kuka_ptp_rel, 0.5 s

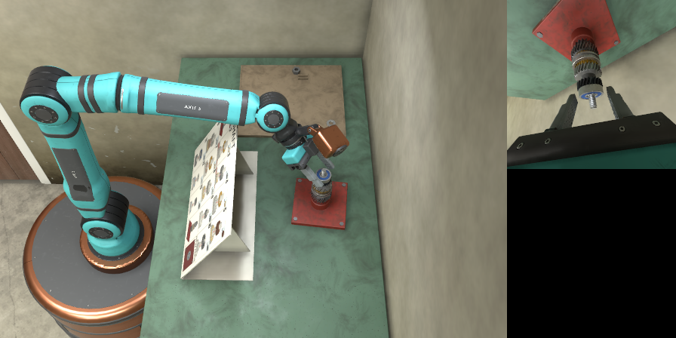R joints 0 -3 103 -28 44 42, 759 -78 162, 60 -33 -73, 47 88 0, 55. Base. Camera 653 -892 1399, -5 55 -83, 100 4 -4

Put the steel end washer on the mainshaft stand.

PTP_REL {A1 -2.47, A2 -3.02, A3 -0.28, A4 -0.26, A5 4.05, A6 0.87}
